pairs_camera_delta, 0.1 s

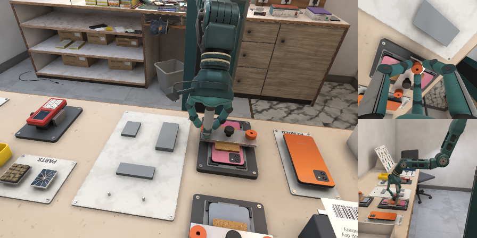R 68 18 569, -3 75 67, 13 -66 74, 27, tips 0 -21 153, 19 11 153, -20 11 152. Base. Camera 1208, 3 -80 -60

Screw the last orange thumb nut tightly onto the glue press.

position x=+0 y=+1 z=+1 rotation rx=-0.2 ry=+4.1 rz=+3.1 grip=-18 thumb thumb_x=+0 thumb_y=+3 thumb_z=+0 index index_x=-5 index_y=-3 index_z=+0 middle middle_x=+4 middle_y=-2 middle_z=+0 | base forward=+0 left=+0 turn_left=+0.0
